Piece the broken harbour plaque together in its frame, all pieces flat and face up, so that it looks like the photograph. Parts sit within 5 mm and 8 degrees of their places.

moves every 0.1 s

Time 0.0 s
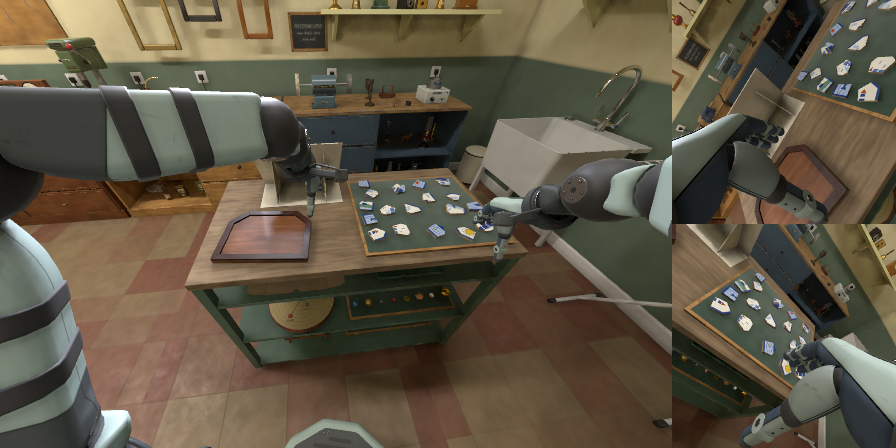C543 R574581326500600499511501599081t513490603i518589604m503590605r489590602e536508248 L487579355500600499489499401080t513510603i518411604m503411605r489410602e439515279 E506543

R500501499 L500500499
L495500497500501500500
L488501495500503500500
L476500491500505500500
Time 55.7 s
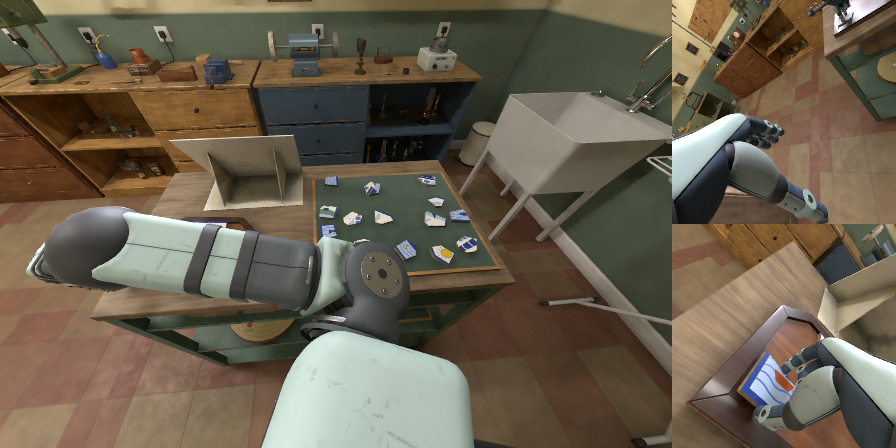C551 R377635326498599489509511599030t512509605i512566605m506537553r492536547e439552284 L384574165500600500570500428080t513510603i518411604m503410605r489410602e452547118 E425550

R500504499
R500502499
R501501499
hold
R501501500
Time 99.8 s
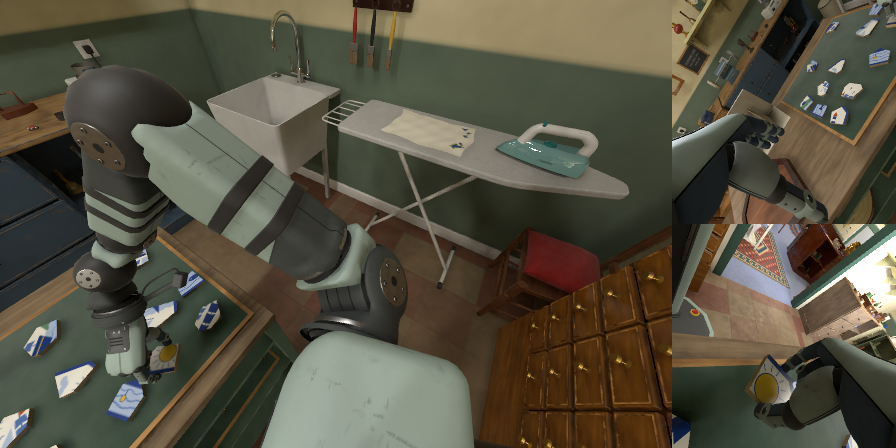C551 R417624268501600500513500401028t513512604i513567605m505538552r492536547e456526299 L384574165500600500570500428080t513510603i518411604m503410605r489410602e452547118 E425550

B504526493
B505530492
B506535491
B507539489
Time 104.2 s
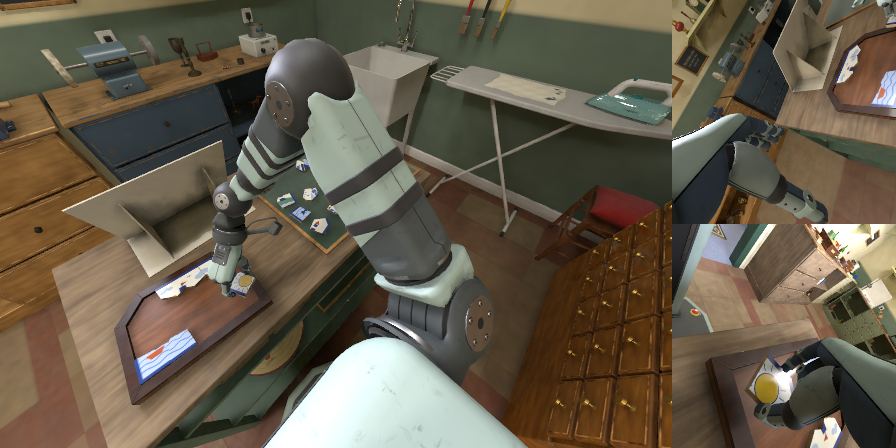C552 R450623307501600499458500409028t513512604i513567605m505538552r492536547e499525312 L367573237500600500520500402080t513510603i518411604m503410605r489410602e399547161 E458552

E600505
E565503
hold
hold
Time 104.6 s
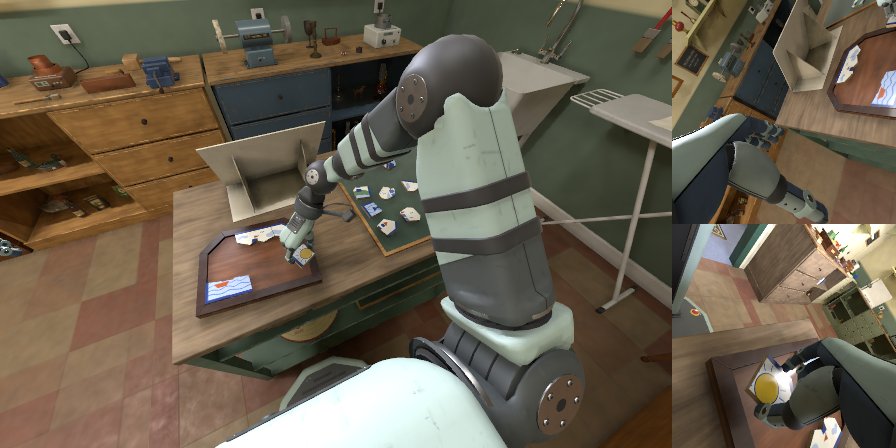C553 R479623319501600499429500429028t513512604i513567605m505538552r492536547e527525307 L377573282500600500486500401080t513510603i518411604m503410605r489410602e381546200 E478553

hold
hold
hold
hold
R496500501500503500500
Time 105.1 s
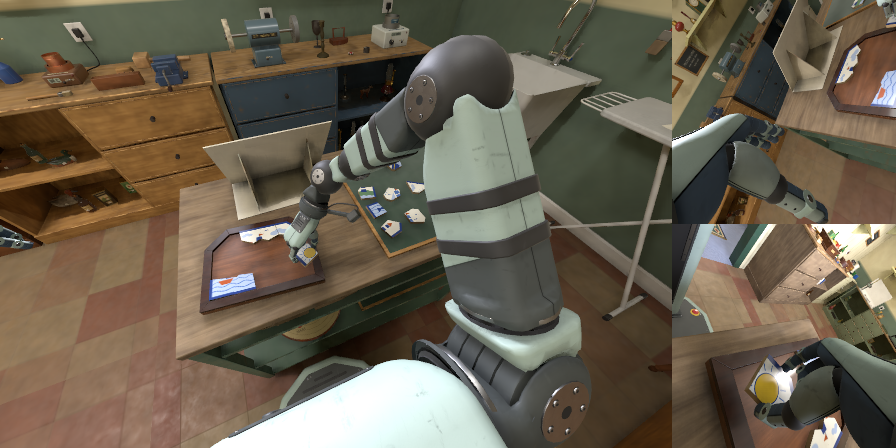C553 R480623320501600499428500431028t513512604i513567605m505538552r492536547e528525307 L378573284500600500484500401080t513510603i518411604m503410605r489410602e381546202 E479553

R490500503500508500500
R481501505501514501500
R473501507501519501500
R465500510501524501500
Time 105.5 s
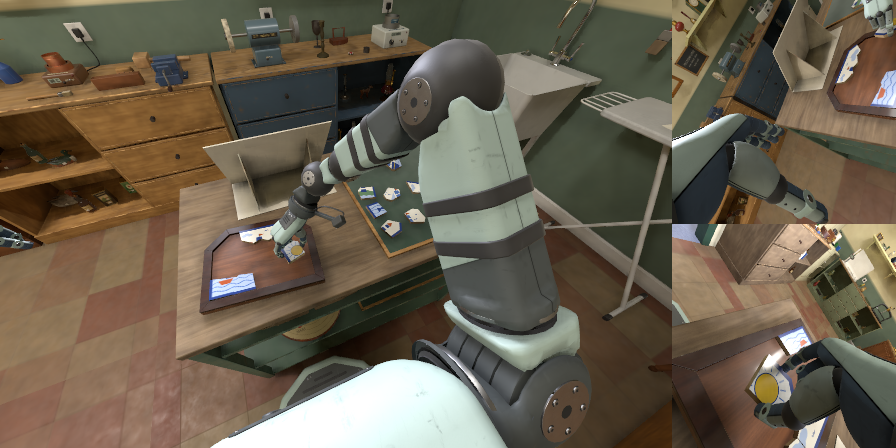C553 R470623323500600499414500449028t513512604i513567605m505538552r492536547e527526307 L378573284500600500484500401080t513510603i518411604m503410605r489410602e381546202 E479553

R459499512501528502500
R457500512501530502500
R456500512501531502500
R456500512501531503500
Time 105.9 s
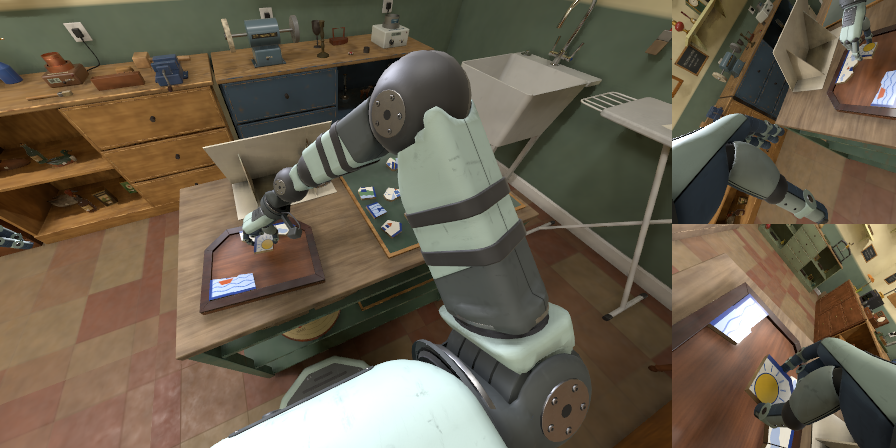C553 R451623329498600501400499493028t513512604i513567605m505538552r492536547e520527305 L378573284500600500484500401080t513510603i518411604m503410605r489410602e381546202 E479553

R456500512500531503500
R456500512500531502500
R457500512501530502500e476513493
R464504510501526502500e482519502
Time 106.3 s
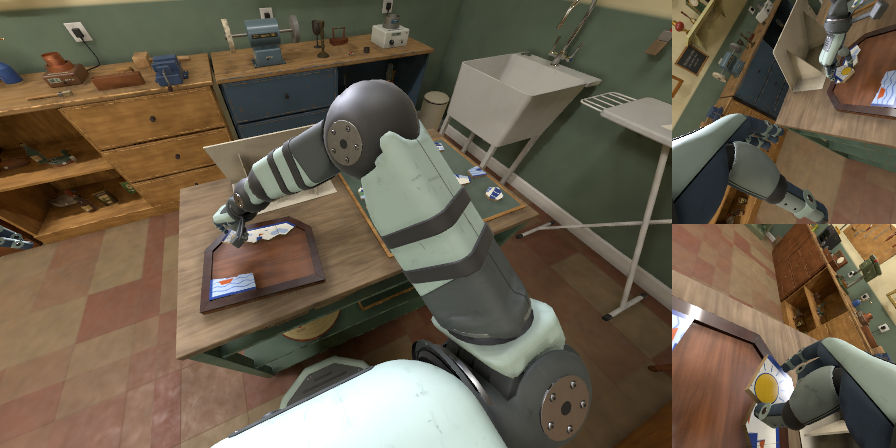C553 R431623334496600502407496537028t513512604i513567605m505538552r492536547e509531301 L378573284500600500484500401080t513510603i518411604m503410605r489410602e381546202 E479553

R473509509500521502500e485522505
R485514506500512501500e489521507
R495515502500505501500e494515506
R499509500e497507503
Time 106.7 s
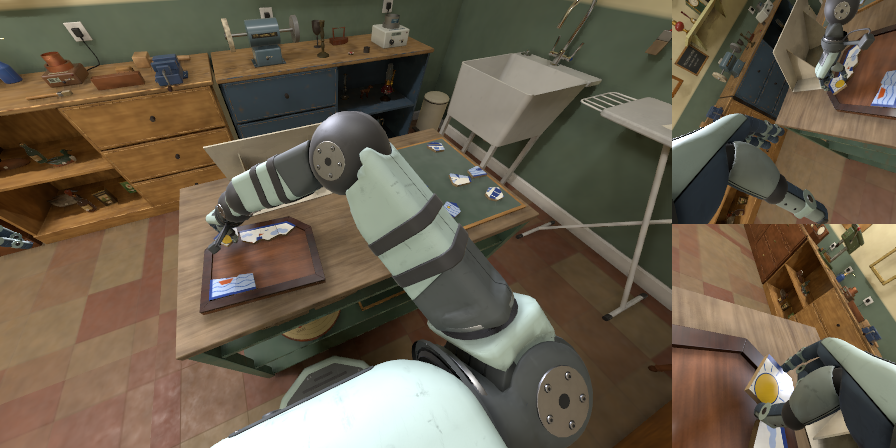C553 R425629336495600502414495551028t513512604i513567605m505538552r492536547e504539304 L378573284500600500484500401080t513510603i518411604m503410605r489410602e381546202 E479553

R501504499501500500500e499502501
hold
hold
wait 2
R502499500
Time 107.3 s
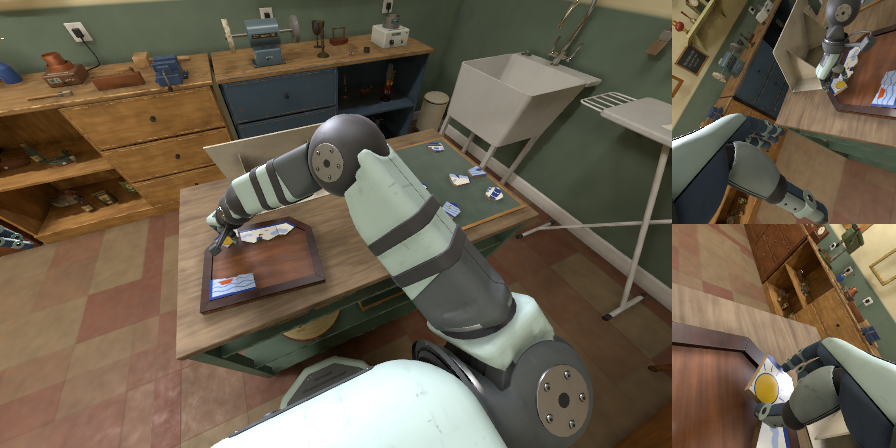C553 R425630336496600503414495551028t513512604i513567605m505538552r492536547e503540304 L378573284500600500484500401080t513510603i518411604m503410605r489410602e381547202 E479553

hold
hold
hold
R500503498501500499500
R499506496e497505500
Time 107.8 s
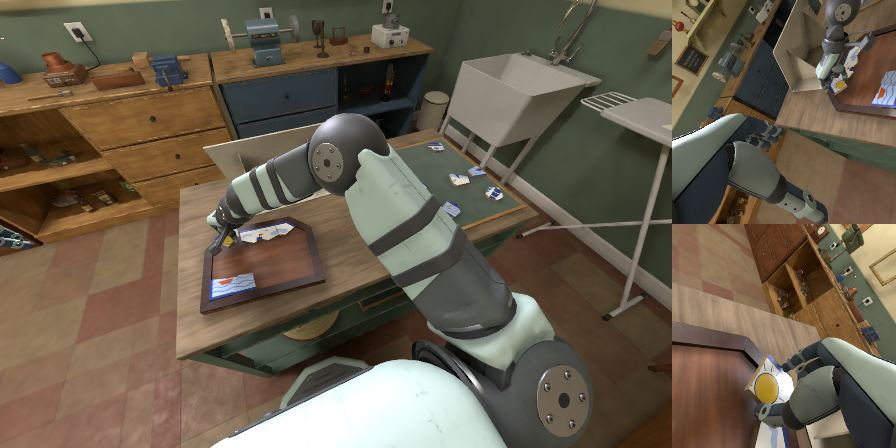C553 R425630336496600503414495551028t513512604i513567605m505538552r492536547e503540304 L378573284500600500484500401080t513510603i518411604m503410605r489410602e381547201 E479553

R499507497501500499500e499507504
R501507499e501507505
R502507500e501506505
R501507499e501507505
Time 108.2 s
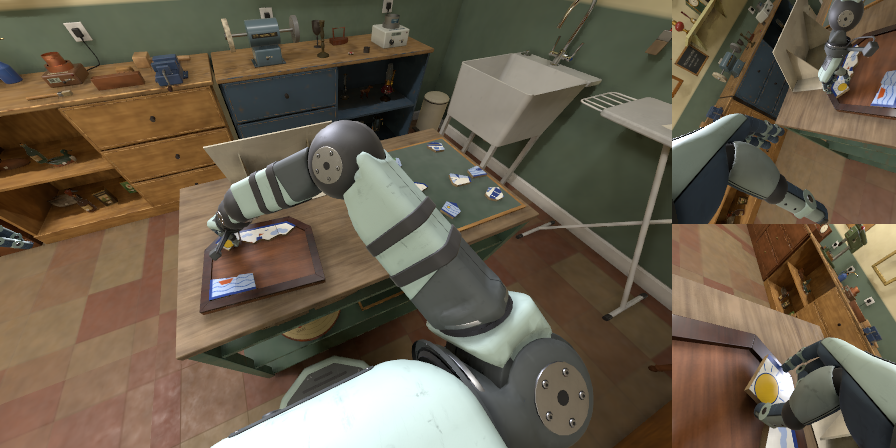C553 R425633335497600504414496551028t513512604i513567605m505538552r492536547e503543306 L378573284500600500484500401080t513510603i518411604m503410605r489410602e381546202 E479553

R501505500e502506505
R501503501e503505505
R501502502
R502501504
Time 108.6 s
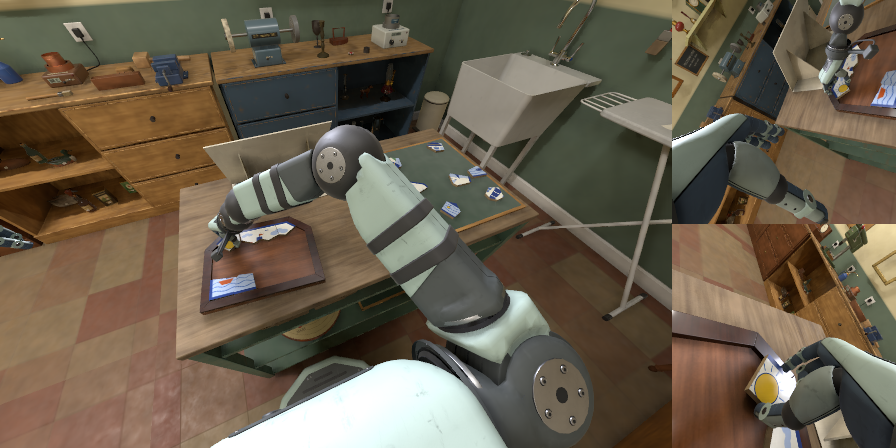C553 R425634336497600504414495551028t513512604i513567605m505538552r492536547e504546308 L378573284500600500484500401080t513510603i518411604m503410605r489410602e381546202 E479553

R502500503
hold
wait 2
Rt501510499i501491500
Rt500503500i500497500
